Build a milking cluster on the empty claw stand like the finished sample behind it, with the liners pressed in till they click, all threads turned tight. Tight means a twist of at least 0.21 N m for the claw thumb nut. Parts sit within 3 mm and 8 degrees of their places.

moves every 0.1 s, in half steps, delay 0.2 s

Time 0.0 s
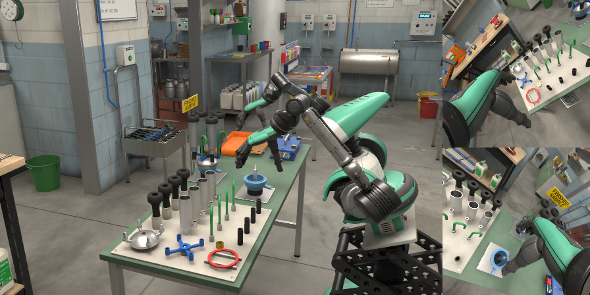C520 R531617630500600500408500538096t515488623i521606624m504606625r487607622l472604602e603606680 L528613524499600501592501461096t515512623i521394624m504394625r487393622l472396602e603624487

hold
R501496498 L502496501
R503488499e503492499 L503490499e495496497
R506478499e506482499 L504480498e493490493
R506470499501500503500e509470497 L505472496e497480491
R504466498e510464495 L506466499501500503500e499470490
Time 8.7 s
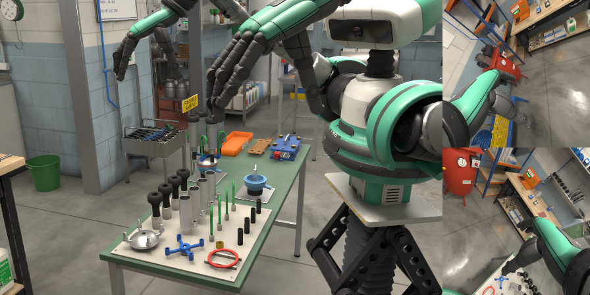C520 R464533456499600500401499487096t515488623i521606624m504606625r487607622l472604602e526519528 L514529362499600500599501512096t515512623i521394624m504394625r487393622l472396602e607527367

R523596546499472497500
R528610552499472497500
R532614554499474497500
R533616552501478498500
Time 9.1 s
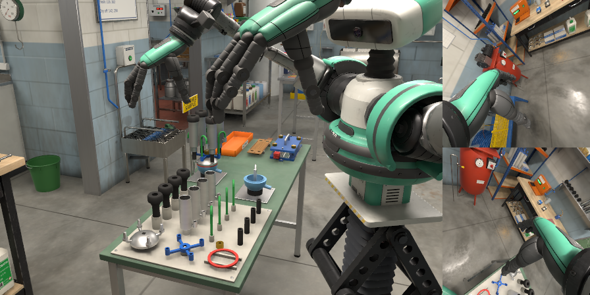C520 R468551464499600500405499468096t515488623i521606624m504606625r487607622l472604602e521525546 L514529362499600500599501512096t515512623i521394624m504394625r487393622l472396602e607527367

R533616552501480498500
R533616552501480498500
R532616554498482499500
R531618556498482499500
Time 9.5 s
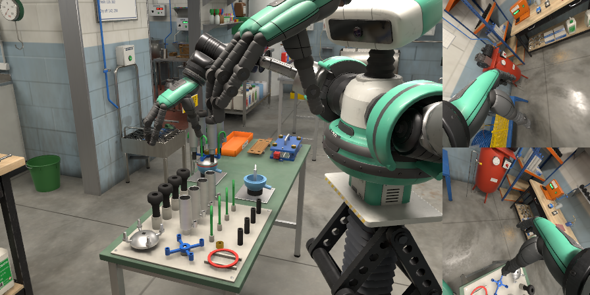C520 R474575475499600500411499454096t515488623i521606624m504606625r487607622l472604602e520537566 L514529362499600500599501512096t515512623i521394624m504394625r487393622l472396602e607527367

R531616556501482498500
R532616554501484498500e532546561
R530616553501484498500e535544553
R530618553500484500500e537548550
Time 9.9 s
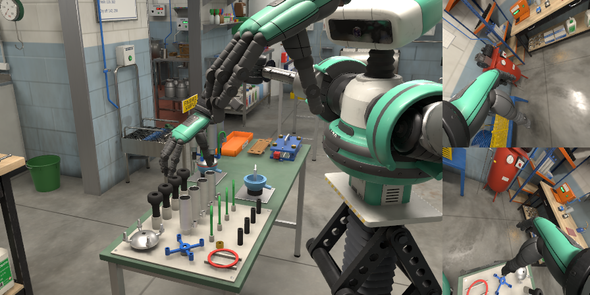C520 R481600486499600500418499442096t515488623i521606624m504606625r487607622l472604602e524550581 L514529362499600500599501512096t515512623i521394624m504394625r487393622l472396602e607527367

R530618553500484500500e537544546
R530616553500484500500
R530620553501484498500
R530616550500486500500
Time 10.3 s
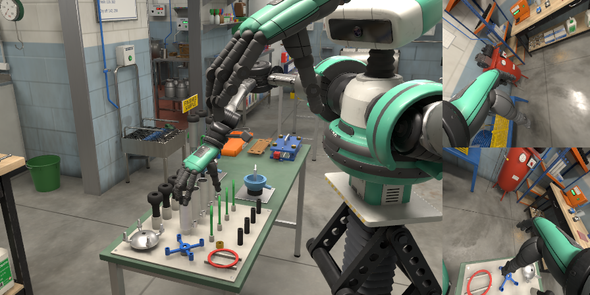C520 R487625497499600500425499433096t515488623i521606624m504606625r487607622l472604602e532559592 L514529362499600500599501512096t515512623i521394624m504394625r487393622l472396602e608527367

R528616552500486500500
R530618553500486500500
R530618553500486500500
R530616550500486500500
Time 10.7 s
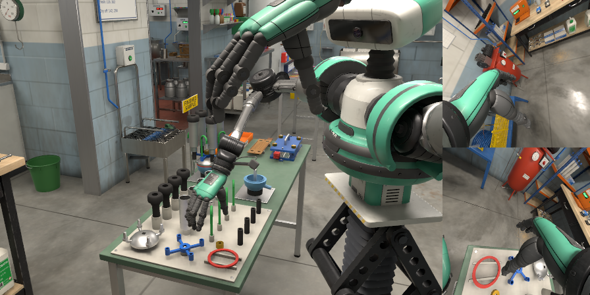C520 R493650508500600500433500426096t515488623i521606624m504606625r487607622l472604602e539568598 L514529362499600500599501512096t515512623i521394624m504394625r487393622l472396602e607527367

R528612549500488500500
R525598542500490500500
R520578535500492500500
R511544519
